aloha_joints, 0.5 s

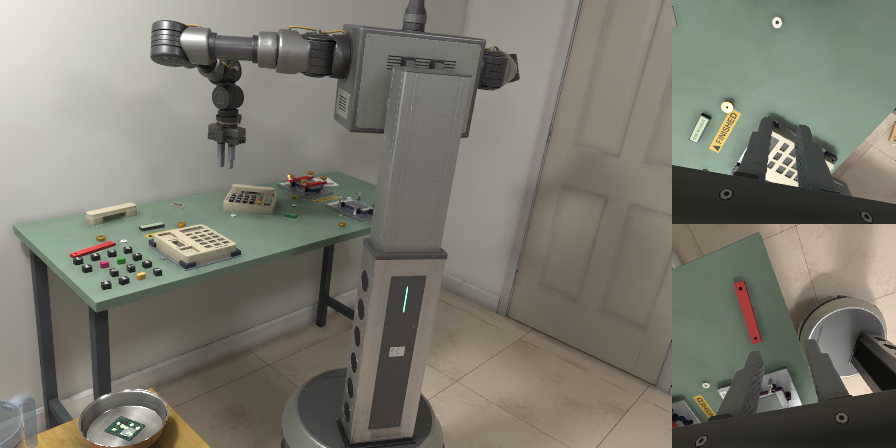R joints 89 42 -109 117 -73 -9 50, 440 -283 211, 0 0 -100, -92 -40 0, 41. L joints 94 85 -117 133 -73 -15 -85, 279 470 216, -1 0 -100, -65 -76 0, 23. Torso joints 899. Base. Camera -1465 615 692, 90 -27 -35, -25 -96 10
[1.636, 1.484, -2.034, 2.322, -1.271, -0.258, -1.475, 0.21, 1.554, 0.736, -1.901, 2.034, -1.269, -0.158, 0.866, 0.37, 0.899, 0.000, 0.000, 0.000]

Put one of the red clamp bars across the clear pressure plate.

[1.648, 1.484, -2.048, 2.321, -1.268, -0.259, -1.477, 0.21, 1.551, 0.735, -1.898, 2.031, -1.271, -0.159, 0.865, 0.37, 0.847, 0.000, 0.000, 0.000]
